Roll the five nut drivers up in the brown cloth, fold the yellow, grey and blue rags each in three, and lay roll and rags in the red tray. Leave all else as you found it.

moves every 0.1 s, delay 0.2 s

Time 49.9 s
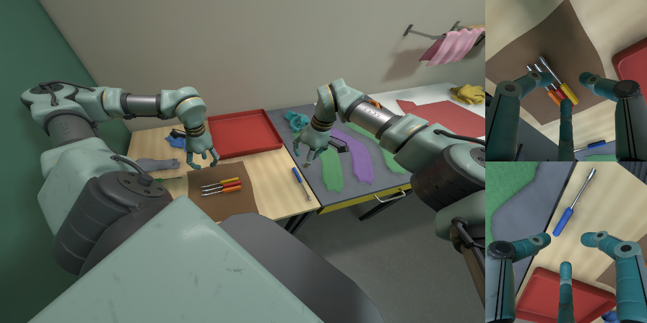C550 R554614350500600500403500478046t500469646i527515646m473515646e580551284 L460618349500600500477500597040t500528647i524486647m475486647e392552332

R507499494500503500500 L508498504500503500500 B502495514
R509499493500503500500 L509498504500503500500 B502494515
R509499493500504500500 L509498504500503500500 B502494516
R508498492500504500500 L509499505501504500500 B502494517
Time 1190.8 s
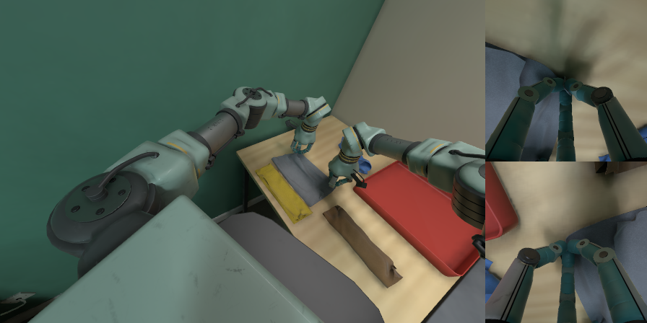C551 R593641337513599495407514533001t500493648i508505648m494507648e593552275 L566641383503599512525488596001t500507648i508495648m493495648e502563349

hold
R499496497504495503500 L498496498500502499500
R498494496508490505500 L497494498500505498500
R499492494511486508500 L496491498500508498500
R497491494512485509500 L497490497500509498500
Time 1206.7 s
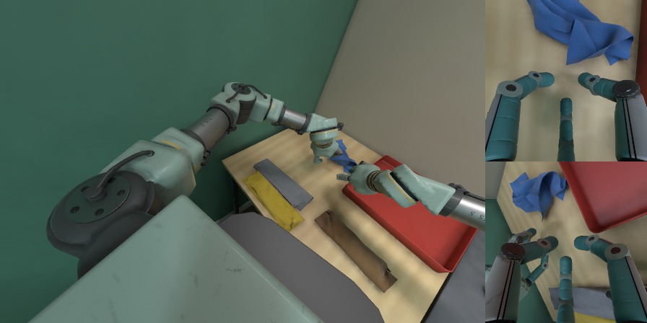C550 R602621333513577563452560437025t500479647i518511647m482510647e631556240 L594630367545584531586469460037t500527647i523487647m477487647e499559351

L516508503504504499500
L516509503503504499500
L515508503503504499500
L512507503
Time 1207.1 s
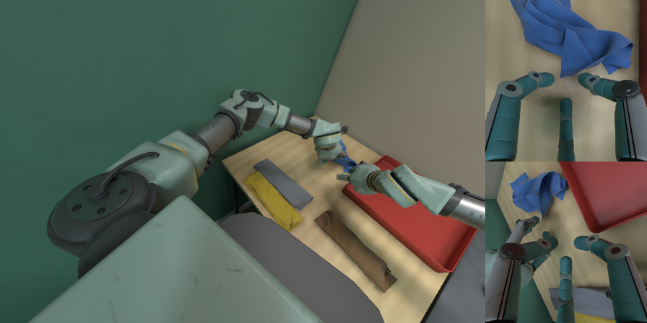C550 R602621333513577563452560437025t500479647i518511647m482510647e631556240 L600634369547582532584470455037t500527647i523487647m477487647e505563348

L509506502502502500500
L506505502
L504503502
L502502501
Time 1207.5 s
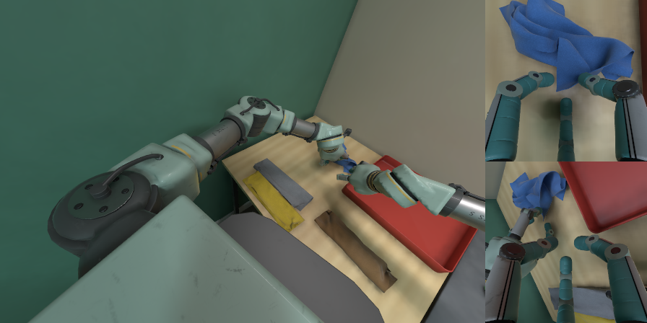C550 R602621333513577563452560437025t500479647i518511647m482510647e631556240 L605637370548581532582471451037t500527647i523487647m477487647e509566345

hold
hold
hold
L500498500
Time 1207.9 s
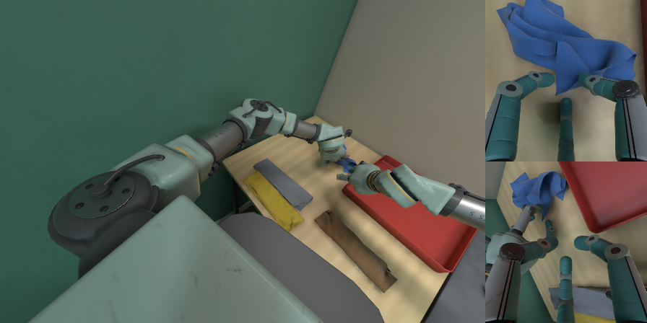C550 R602621333513577563452560437025t500479647i518511647m482510647e631556240 L606638371548581533582471451037t500527647i523487647m477487647e511567344

L502499501
L505499502
L506499502
L506498502
L505498503
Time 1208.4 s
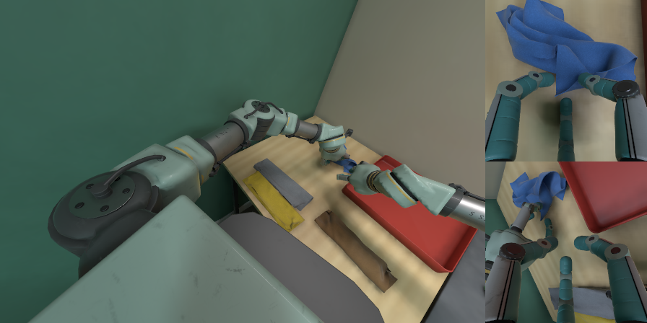C550 R602621333513577563452560437025t500479647i518511647m482510647e631556240 L608639372548581533582471451037t500527647i523487647m477487647e512567343

L505498504
L504498504
L503498503
L502498503
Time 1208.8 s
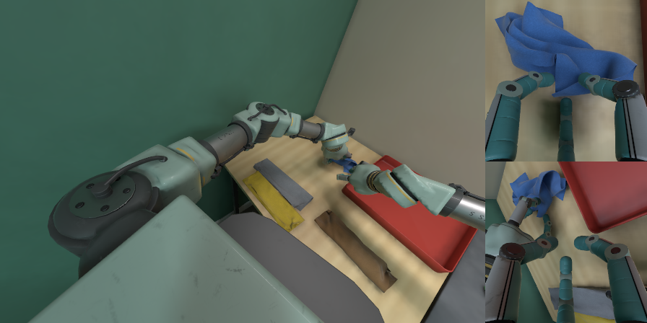C550 R602621333513577563452560437025t500479647i518511647m482510647e631556240 L610639373548581532582471451037t500527647i523487647m477487647e515568342

hold
L500498500
hold
hold
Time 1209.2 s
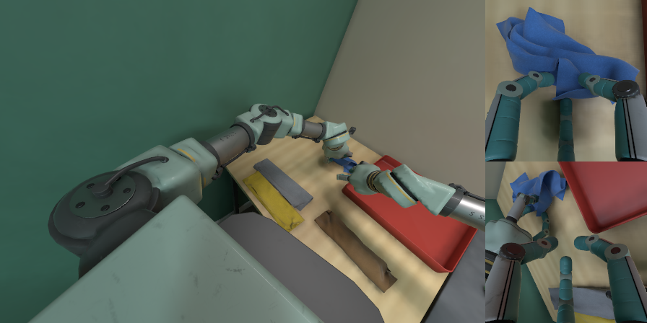C550 R602621333513577563452560437025t500479647i518511647m482510647e631556240 L611639375548581533582471451037t500527647i523487647m477487647e517568340

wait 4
L498498499
hold
hold
L498499499498500503500
L499499499495500507500
L500499499494500510500
L500499498494500510500
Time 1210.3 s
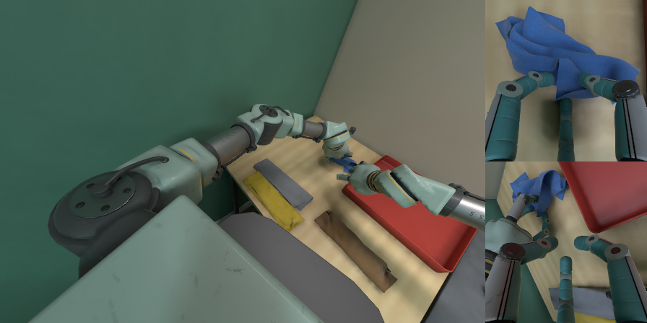C550 R602621333513577563452560437025t500479647i518511647m482510647e631556240 L611639375547583531583472451037t500527647i523487647m477487647e517568340

L499499498496500507500
hold
hold
hold
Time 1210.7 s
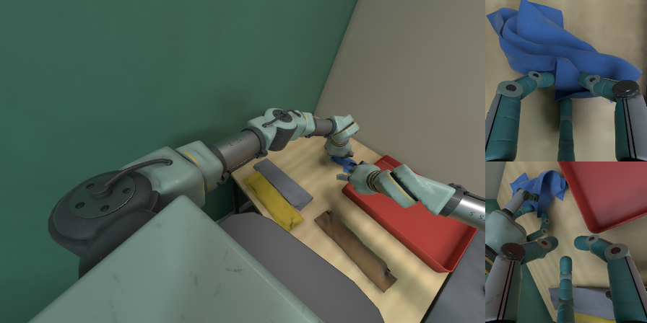C550 R597622334514577563451560437025t500479647i518511647m482510647e625557241 L608641376538589525585478452037t500527647i523487647m477487647e521569336

hold
L497498498
hold
L497498498t500495500i495503500m505503500
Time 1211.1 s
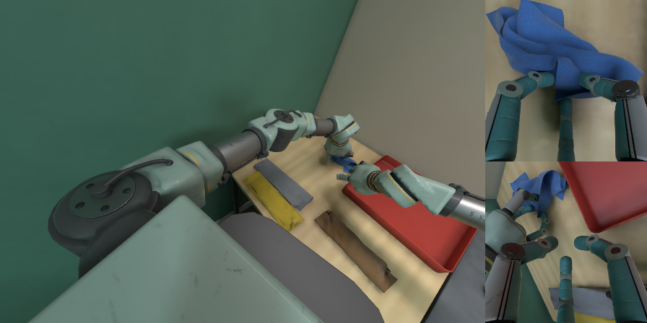C550 R602621333513577563452560437025t500479647i518511647m482510647e631556240 L611639374537589525585478453037t500527647i523487647m477487647e526568333

L496499497
Lt500495500i495503500m505503500
L495499497t500495500i495503500m505503500
L495499497t500495500i495503500m505503500
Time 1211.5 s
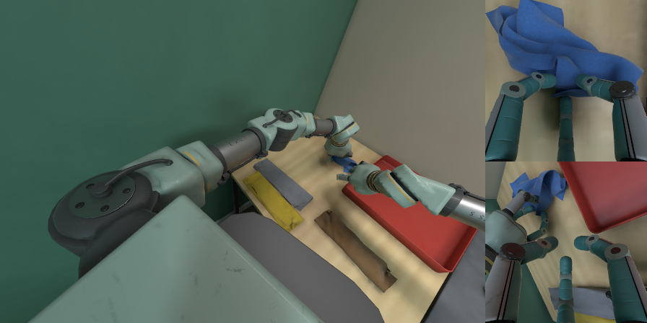C550 R602621333513577563452560437025t500479647i518511647m482510647e631556240 L611640374537589526585478453029t500523647i519489647m480489647e525568333

L495499497t500495500i495503500m505503500
L495500497t500495500i495503500m505503500
L495499497t500495500i495503500m505503500
L495500497t500495500i495503499m505503499
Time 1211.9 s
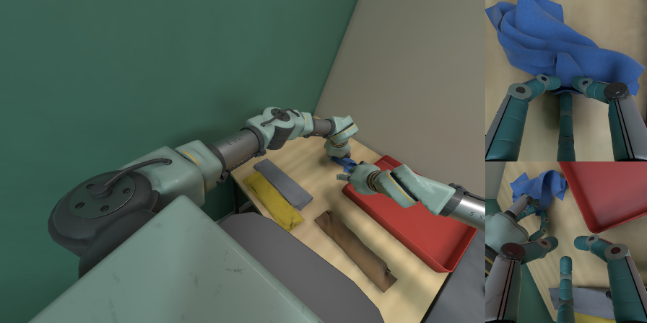C550 R602621333513577563452560437025t500479647i518511647m482510647e631556240 L610640374537589526585478453017t500517647i514492647m486492647e524568335

L496499497t500495500i494503499m505503499
L496499497t500495500i495503500m505503500
L496499496t500495500i496503500m504502500
L495499497t500495500i495503500m505502500
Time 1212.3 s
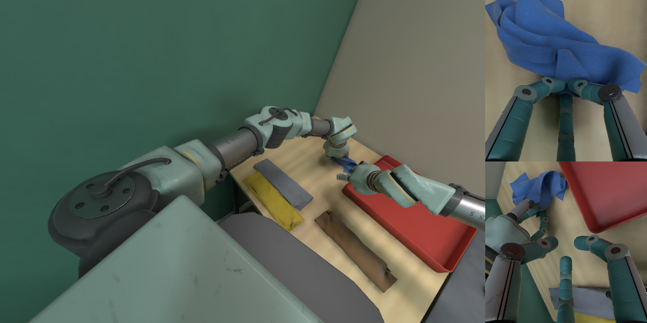C550 R602621333513577563452560437025t500479647i518511647m482510647e631556240 L609640373537589526585478453004t500511647i508495647m491495647e523568336

L495500497t500494500i493504499m507503499
Lt500493499i492504498m507504498
L496500497i495502498m504503498
L496499497t500492496i489506494m510507494
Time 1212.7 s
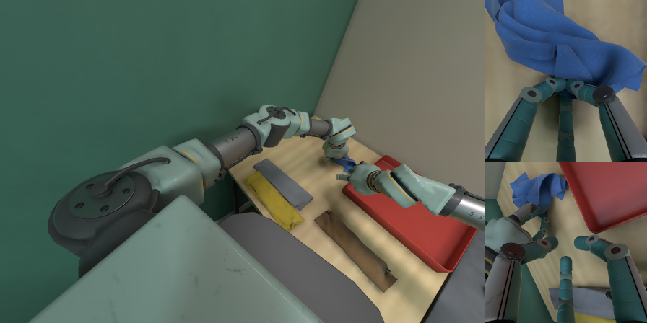C550 R602621333513577563452560437025t500479647i518511647m482510647e631556240 L608641372537589526585478453001t500508648i508496649m492495649e521567337

L495500497t500489494i484509491m515510491
L496500497t500490495i486508492m513509493
Lt500492496i488506494m512508494
Lt500491495i487506493m512508493
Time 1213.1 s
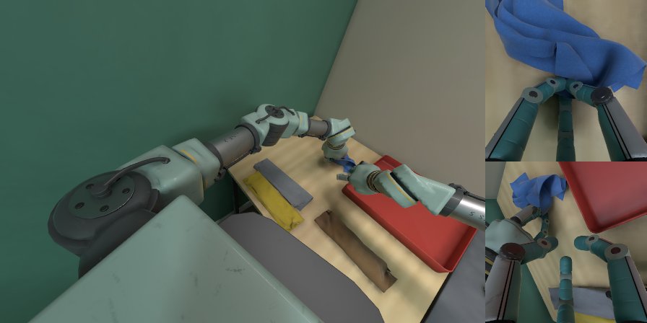C550 R602621333513577563452560437025t500479647i518511647m482510647e631556240 L608641372537589526585478453000t500507648i507497649m492495649e520567338

Lt500490495i486507492m513509492
L498499498499500500500t500489494i484508491m515509491
Lt500488494i483508490m516510491
Lt500487493i482509489m517511489
L498499499
Lt500486492i481510488m519511488
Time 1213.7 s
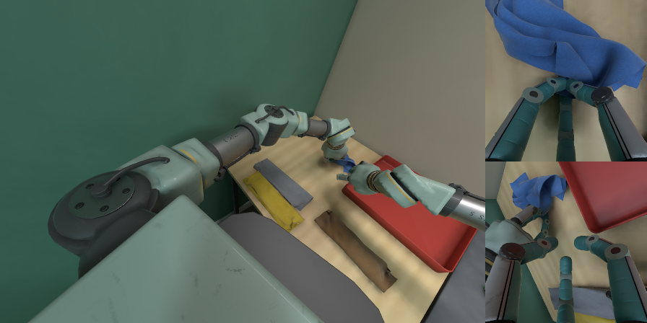C550 R602621333513577563452560437025t500479647i518511647m482510647e631556240 L608641372537589525585477453000t500507648i507497649m492495649e520567338

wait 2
L498495499t500489494i484507491m515509491
L498490499
L498484499t500490495i486506492m513508492
L498480499t500491496i488505494m511507494
L498479499
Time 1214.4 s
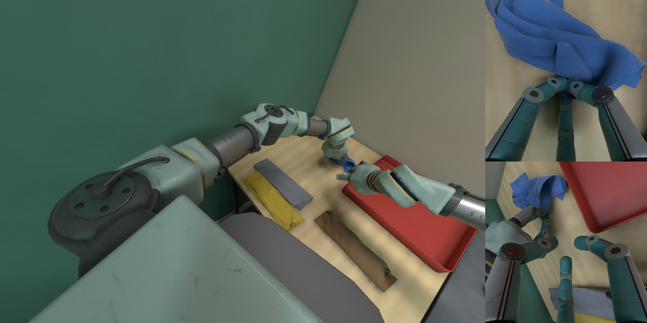C550 R602621333513577563452560437025t500479647i518511647m482510647e631556240 L607640372537589525585477453000t500507648i507498649m492495649e520567338

L499479498
L499482498
L499484499i488505493
L498490499
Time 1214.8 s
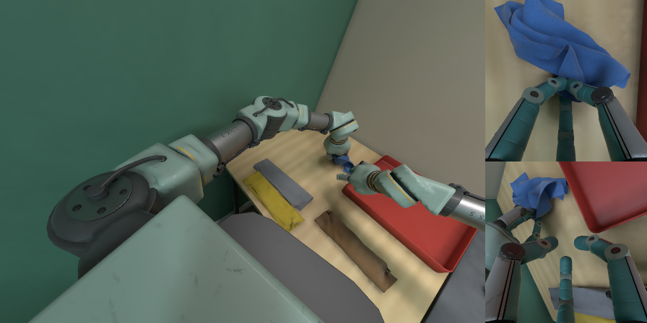C550 R602621333513577563452560437025t500479647i518511647m482510647e631556240 L607634372537589525585477453000t500507648i507498649m492495649e519562340

hold
hold
hold
hold
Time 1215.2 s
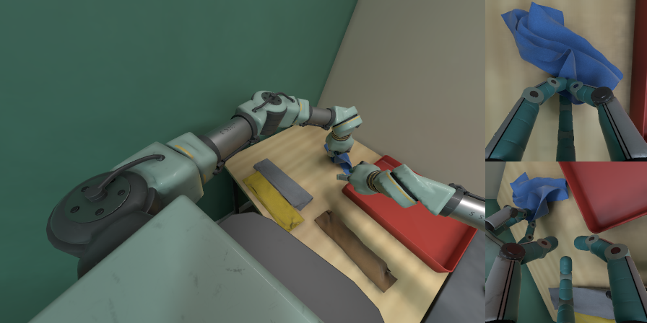C550 R602621333513577563452560437025t500479647i518511647m482510647e631556240 L607630372537589525585477453000t500507648i507498649m492495649e518560341

Rt500496500i503502500m497502500 L498496499
R498498498501500501500t500493500i506503500m494504500 L497492499
R498497497502500501500 L497486500501500499500
R497496496503500502500t500496500 L496482500
R497496495503500503500 L496477500501500498500
R497496495504500503500 L495474500
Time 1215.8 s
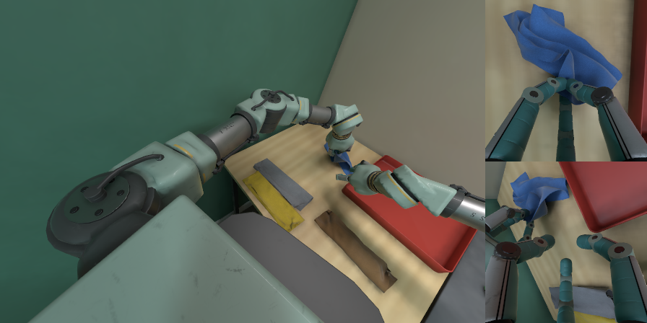C550 R601621333513576564451561437036t500474647i522513647m478513647e631556239 L607628372538589525585477453000t500507648i507498649m492495649e517558341

R497495494504499503500 L495471500501500499500
R496495494504499503500 L495470500501500499500
R496495494504500504500 L495470500
R496496494504500504500 L494470501500500498500
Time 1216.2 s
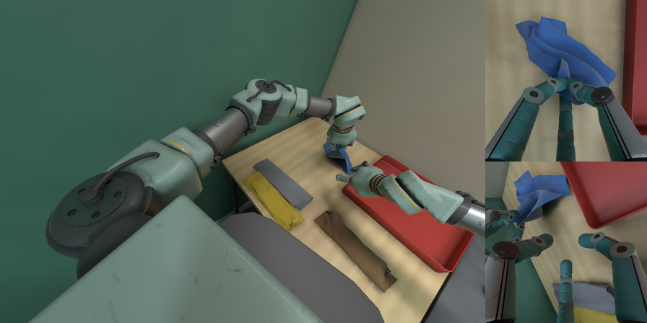C550 R601619332510574567449562440039t500472647i524514647m476514647e633558235 L606620372539588526585476453000t500507648i507498649m492495649e514553344

R496495495504500504500 L493470501
R496495494504499504500 L493469501500500498500
R496495494504499504500 L491468501
R496495493504499505500 L491466500499500499500
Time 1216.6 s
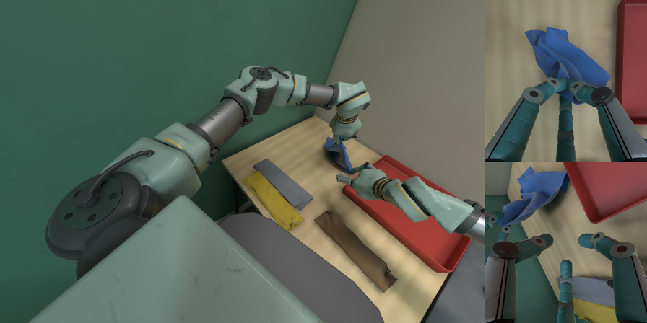C550 R600618330506571570447562442039t500472647i524514647m476514647e634561231 L605609373541587527584475453000t500507648i507498649m492495649e511546346

R496494493504500505500 L489464500498500499500
R495495493505500506500 L489463500497499498500
R495494493505500506500 L488463500
R495494493505499506500 L488464501498499499500
